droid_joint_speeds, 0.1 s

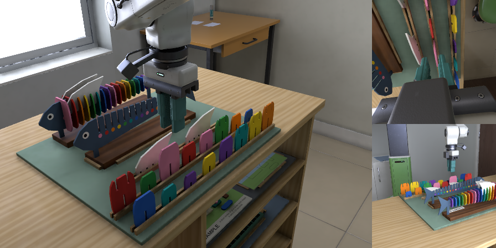R joints -105 78 114 95 -75 -68 72, 576 351 936, 0 0 -100, -93 -38 0, 20. Torso joints 583. Camera 25 604 1259, 78 -40 -48, -47 -88 -2

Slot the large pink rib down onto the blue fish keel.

[0.01, -0.09, 0.05, -0.07, 0.08, 0.05, 0.01, 0.79, -0.001]
